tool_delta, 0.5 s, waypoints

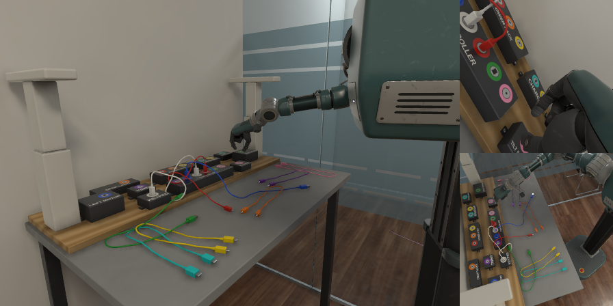R 38 252 1146, -3 91 41, -94 -17 30, 12, tips 15 28 124, 15 66 125, 6 44 74, -10 40 66, -22 39 59. Base. Camera 402, 0 23 97, 100 1 0

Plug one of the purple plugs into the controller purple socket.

R491404529519551545499i499500500m500500500r500500500l500500500 B500500500
